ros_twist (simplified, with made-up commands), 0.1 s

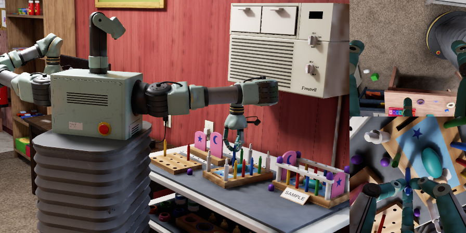R 415 -440 121, 0 0 -100, -97 26 0, 6, tips 0 -11 146, 10 6 146, -9 5 146. L 370 372 288, 0 0 -100, 0 -100 0, 142, tips 0 82 147, 71 -41 147, -71 -41 147. Base. Camera -1393 -652 669, 94 25 -23, 26 -97 2

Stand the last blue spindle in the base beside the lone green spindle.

right_twist: {linear: {x: -0.001, y: -0.001, z: -0.028}, angular: {x: 0.00, y: 0.00, z: 0.00}}
right_gripper: {position: 0.002}
right_thumb: {thumb_x: 0.000, thumb_y: 0.000, thumb_z: 0.000}
right_index: {index_x: 0.000, index_y: 0.000, index_z: 0.000}
right_middle: {middle_x: 0.000, middle_y: 0.000, middle_z: 0.000}
left_twist: {linear: {x: 0.000, y: 0.000, z: 0.000}, angular: {x: 0.00, y: 0.00, z: 0.00}}
left_gripper: {position: 0.142}
left_thumb: {thumb_x: 0.000, thumb_y: 0.000, thumb_z: 0.000}
left_index: {index_x: 0.000, index_y: 0.000, index_z: 0.000}
left_middle: {middle_x: 0.000, middle_y: 0.000, middle_z: 0.000}
cmd_vel: {linear: {x: 0.000, y: 0.000}, angular: {z: 0.00}}
